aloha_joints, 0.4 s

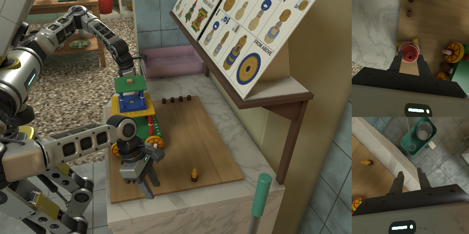R joints 120 65 -124 105 -98 71 65, 486 -363 146, 31 -14 -94, -42 -91 0, 36. L joints 116 58 -123 116 -96 67 60, 445 257 115, 26 1 -97, 5 -100 0, 38. Torso joints 391. Base. Camera 491 -916 775, 9 81 -58, 99 -12 -1
[2.018, 1.016, -2.138, 2.032, -1.675, 1.173, 1.054, 0.35, 2.091, 1.130, -2.162, 1.834, -1.710, 1.246, 1.142, 0.33, 0.391, 0.000, 0.000, 0.000]

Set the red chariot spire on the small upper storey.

[2.017, 1.015, -2.139, 2.032, -1.675, 1.174, 1.055, 0.09, 2.091, 1.130, -2.162, 1.834, -1.710, 1.246, 1.142, 0.33, 0.391, 0.000, 0.000, 0.000]
